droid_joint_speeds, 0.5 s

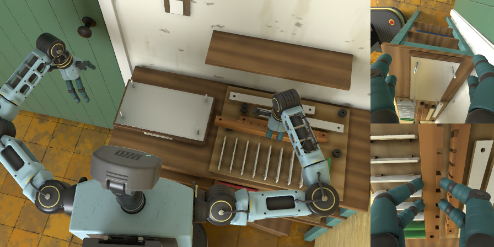R joints 125 91 -117 112 92 -97 33, 388 -430 105, 1 -1 -100, 98 -20 1, 19, tips 18 -18 130, 19 17 131, -19 17 130, -19 -18 130. L joints 103 54 -88 87 -71 95 35, 512 245 185, -1 -24 -97, 100 -1 0, 112, tips 19 66 131, 19 -66 131, -19 -66 131, -19 66 131. Torso joints 577. Base. Camera -209 -183 1409, 43 5 -90, 5 -100 -3

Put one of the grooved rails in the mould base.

[0.01, -0.56, 0.03, 0.22, 0.29, 0.18, 0.70, 0.96, 0.000, 0.000, 0.000, 0.000, 0.000, 0.000, 0.000, 0.000, 0.000, 0.000, 0.000, 0.000, 0.00, 0.00, 0.00, 0.00, 0.00, 0.00, 0.00, 0.00, 0.000, 0.000, 0.000, 0.000, 0.000, 0.000, 0.000, 0.000, 0.000, 0.000, 0.000, 0.000, 0.001, 0.000, 0.000, 0.000]
